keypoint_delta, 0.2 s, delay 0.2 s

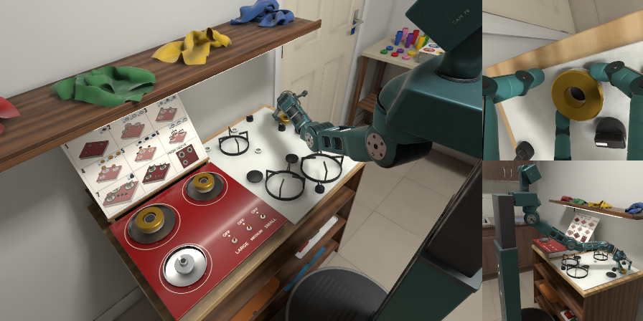R 175 792 1196, 6 88 48, -10 48 -87, 60, tips 0 -32 150, 36 21 152, -36 21 152. Base. Camera 834, -4 67 74, 100 6 0

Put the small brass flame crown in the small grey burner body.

R471441486497505490503492516t500500500i486492497m514492497 B500500500
